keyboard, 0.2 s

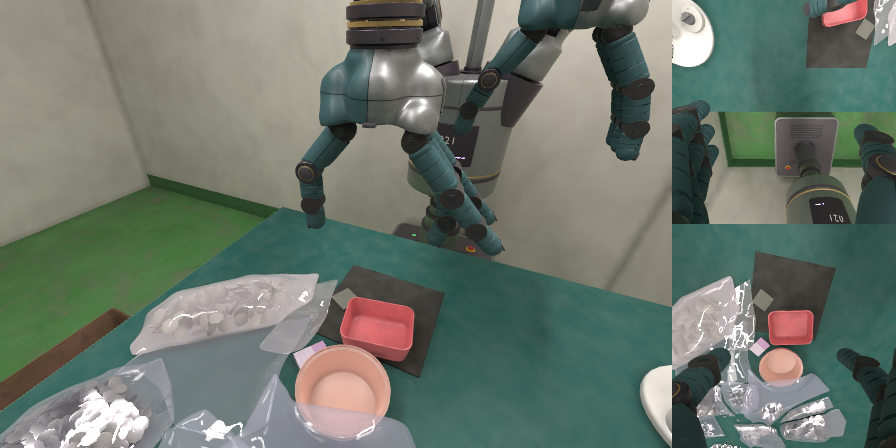R 56 245 404, 1 100 1, 96 -1 -29, 158, tips 0 -94 232, 37 160 211, 0 92 235, -37 159 211. L 341 138 530, 0 100 0, -89 0 46, 202, tips 0 120 232, 37 -117 234, 0 -117 234, -37 -117 234. Camera 491, 0 52 85, 100 1 0

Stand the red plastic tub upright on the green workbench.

R> d14 f2 s19 q1 ring 0 -1 1
